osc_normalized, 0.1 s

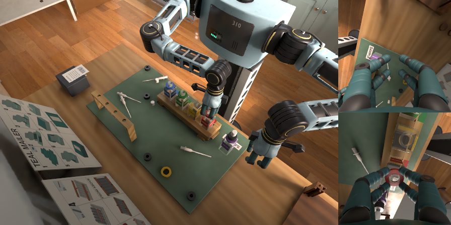R 324 133 944, -2 5 -100, -97 -26 0, 17, tips 19 -17 130, 19 16 131, -19 17 130, -19 -18 130. L 408 366 1025, 0 0 -100, 91 42 0, 16, tips 19 17 131, 19 -16 131, -19 -16 131, -19 17 131. Base. Camera 793 360 1659, -40 -40 -83, -71 70 1

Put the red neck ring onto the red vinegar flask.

[0.000, -0.002, -0.012, -0.005, -0.001, 0.000, 0.96, 0.000, 0.000, 0.000, 0.000, 0.000, 0.000, 0.000, 0.000, 0.000, 0.000, 0.000, 0.000, 0.000, -0.002, 0.001, 0.000, 0.000, 0.000, 0.71, 0.000, 0.000, 0.000, 0.000, 0.000, 0.000, 0.000, 0.000, 0.000, 0.000, 0.000, 0.000, 0.000, 0.000, 0.000]
